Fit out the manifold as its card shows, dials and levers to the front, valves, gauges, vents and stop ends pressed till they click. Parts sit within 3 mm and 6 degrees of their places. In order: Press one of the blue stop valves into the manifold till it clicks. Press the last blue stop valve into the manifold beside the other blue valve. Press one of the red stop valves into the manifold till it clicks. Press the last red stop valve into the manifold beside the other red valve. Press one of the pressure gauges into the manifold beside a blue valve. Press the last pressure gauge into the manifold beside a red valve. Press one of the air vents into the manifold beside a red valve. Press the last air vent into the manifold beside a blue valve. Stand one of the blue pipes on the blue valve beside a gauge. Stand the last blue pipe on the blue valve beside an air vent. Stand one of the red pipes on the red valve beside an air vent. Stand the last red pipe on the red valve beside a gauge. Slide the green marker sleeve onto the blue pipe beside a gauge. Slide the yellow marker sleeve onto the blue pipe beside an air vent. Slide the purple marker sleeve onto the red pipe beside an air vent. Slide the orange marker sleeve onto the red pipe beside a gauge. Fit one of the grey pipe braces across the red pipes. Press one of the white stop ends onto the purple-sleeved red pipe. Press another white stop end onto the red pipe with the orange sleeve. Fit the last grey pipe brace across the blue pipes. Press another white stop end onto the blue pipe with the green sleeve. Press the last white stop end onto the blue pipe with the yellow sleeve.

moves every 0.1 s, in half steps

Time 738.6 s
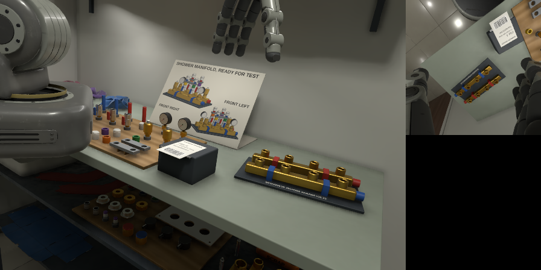C518 R523499402500600500466500594152t500408676i530590678m500590678r470590678e429406379

hold
Ri500503499r500503499
Ri500513494r500513494
Ri500520490r500520490
Ri500528483r500528483
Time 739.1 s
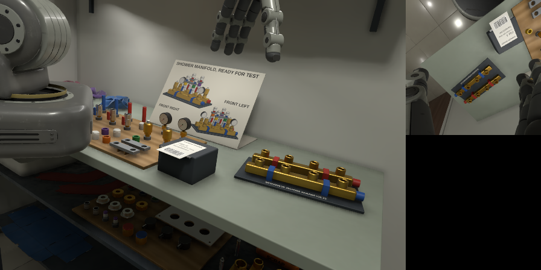C518 R523499402500600500466500594152t500408676i530605671m500590678r470605671e429406379

Ri500522485r500522485
Ri500512491r500512491
Ri500506494r500506494
hold
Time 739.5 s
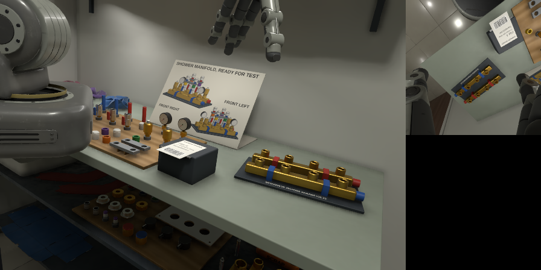C518 R523499402500600500466500594152t500407676i530621660m500590678r470621660e429406379

Rt500501500m500499500
R490504511t500509500m500491500
R475512526t500512500m500488500
R456520543500498500500t500511500m500489500
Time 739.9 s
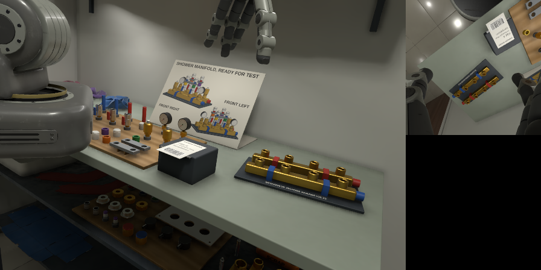C518 R519500406500600500466500594140t500417677i530619662m500580679r470619662e428406379

R442528559500494500500t500509499m500490499
R434532570500492500500t500508499m500489499
R429532573500492500500t500507499m500489499
R429532573502492500500t500506500m500488500
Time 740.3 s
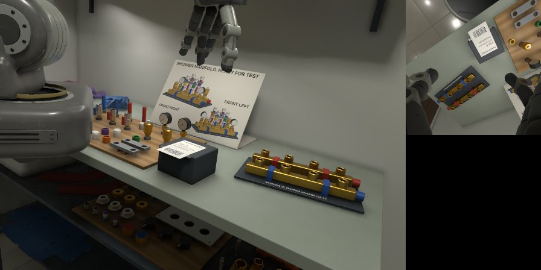C518 R504507422500600499461501592118t500426676i530619662m500567678r470619662e421406379

R429532571502492500500t500507500m500487500
R429534571502492502500t500508500m500487500
R429534573502492502500t500509500m500488500
R429534573502490500500t500509500m500488500
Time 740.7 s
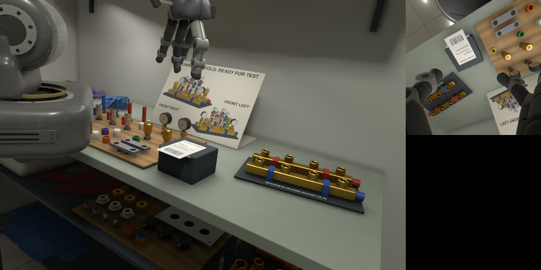C518 R488515438500600500455500589094t500434676i530619662m500552678r470619662e419407379

R429534573502490500500t500509500m500488500
R429532573502490500500t500509500m500488500
R431532574502490500500t500510500m500488500
R431534574502490502500t500510500m500488500
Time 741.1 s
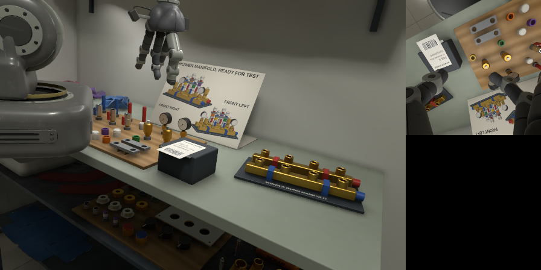C518 R473523455500600499449501586070t500444676i530619662m500538678r470619662e423407382

R429534573504490503500t500510500m500495500
R431534574504490501500t500511500m500495500
R429532575502490500500t500512500
R429532575502490500500t500512500
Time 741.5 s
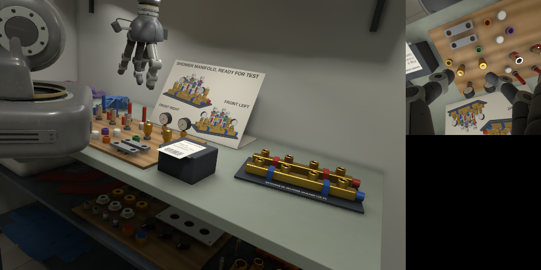C518 R457530471500600500442500582052t500456676i530619662m500531678r470619662e434408389

R431534576504490501500t500512500
R429534573504490503500t500503499i500505496m500494499r500505496
R431532576502490502500t500511497i500502498m500481494r500502498
R431532576502490500500t500503499i500505495m500497499r500505495
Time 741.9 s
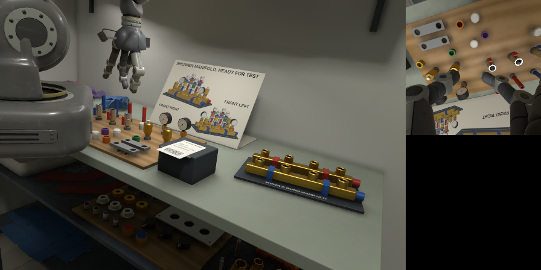C518 R441538488499600500436500577032t500466675i530620661m500521675r470620661e446412404

R431534576502490500500t500511498i500501499m500492498r500501499
R431534574502490500500t500500501i500505496m500512503r500505496
R431534574504492501500
R431534574504492501500
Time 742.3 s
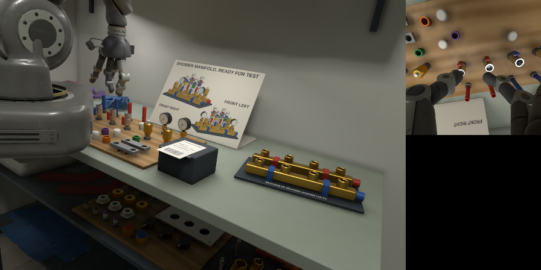C518 R425545504499600500431499573037t500468675i530622660m500529677r470622660e449421422

R431534574502492500500t500498501i500504496m500504501r500504496
R433536574502492500500
R436538570502494500500i500503497r500503497
R448534558504496501500i500504496r500504496
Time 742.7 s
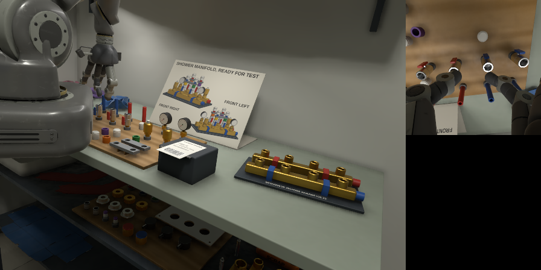C518 R410553520499600500428499569041t500467676i530621660m500531678r470621660e446432440

R463530541i500503497r500503497
R482520523i500505496r500505496
R496508510
R502500502i500504497r500504497
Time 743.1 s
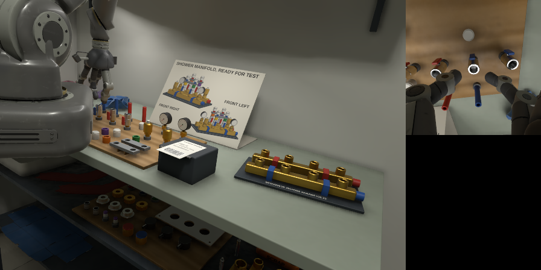C518 R406557524499600501427498569041t500467676i530625657m500531678r470625657e443438446

Ri500501499r500501499
hold
R500510500
R496526499e506516513
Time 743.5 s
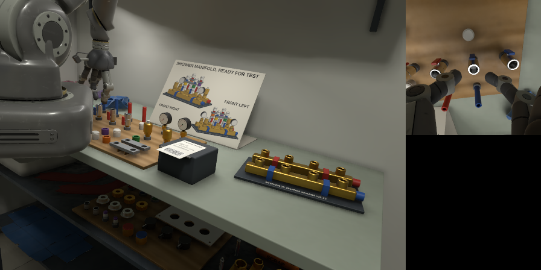C518 R406558524499600502427498569041t500467676i530623658m500531678r470623658e443438446

R496538499498498500500
R498538500t500501500
R500530500t500505500m500496500
R500516498t500506500m500495500
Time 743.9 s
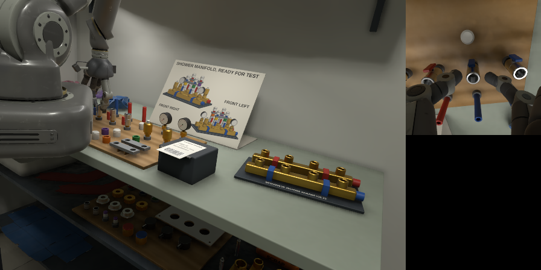C518 R406566524499600500427499568037t500469676i530623659m500529678r470623659e444442450

R500508498t500512500m500488500
R500504500t500511500m500489500
Rt500503499i500501499m500496499r500501499
R500498500t500509497i500498501m500487495r500498501
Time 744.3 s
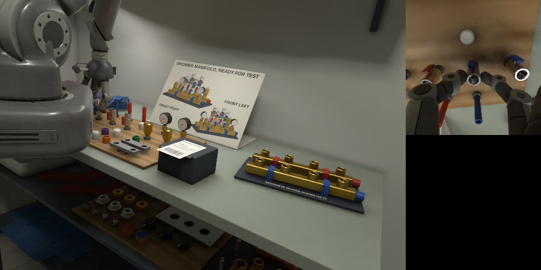C518 R406567524499600501427499568022t500477676i530622659m500522678r470622659e444443450

Rt500516493i500495504m500475489r500495504
Rt500520492i500493506m500470487r500493506
Ri500494505r500494505
Rt500520492i500495504m500471487r500495504
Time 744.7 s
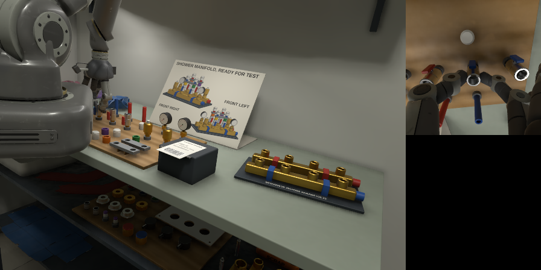C518 R406567524499600501427499568018t500478675i530613667m500520677r470613667e444443450

Ri500495503r500495503
R500488500
R500470500i500498501r500498501
R505448495i500494503r500494503
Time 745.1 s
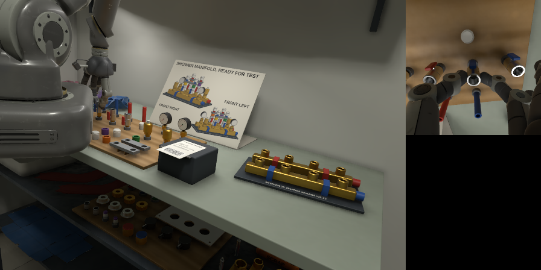C518 R406562524499600501427499568018t500479675i530608670m500520677r470608670e444441449

R516426490i500493504r500493504
R538422478
R559432463i500494503r500494503
R577450454
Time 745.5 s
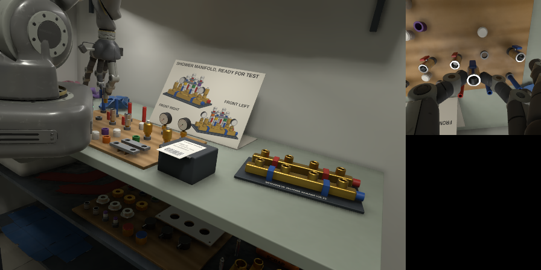C518 R416547518499600502427498568018t500479675i530600674m500520677r470600674e447431438

R586468447500498502500
R590482446i500496502r500496502
R592488446498498500500
R590494446
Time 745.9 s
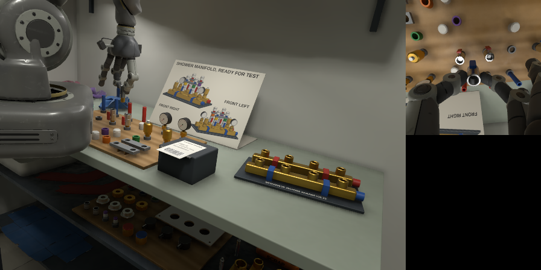C518 R435543506498600502425497567018t500479675i530596676m500520677r470596676e453423424

R590500446498498500500
R592502444498496500500
R592500444
R592500444498498500500
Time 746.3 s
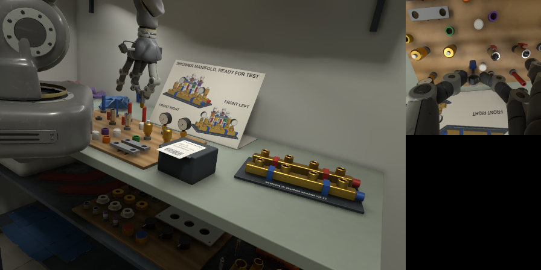C518 R456543494498600501424498565018t500479675i530596676m500520677r470596676e458419412

R590500446498496500500
R590502446
R590502446500498500500
R590502444500498500500
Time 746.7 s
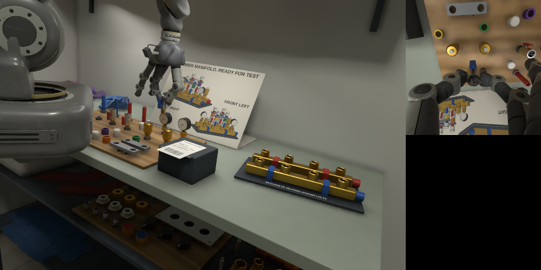C518 R476544482497600501422497563018t500479675i530596676m500520677r470596676e461417403

R592500444498496500500
R592500446
R590502446498498500500
R590502446500498500500
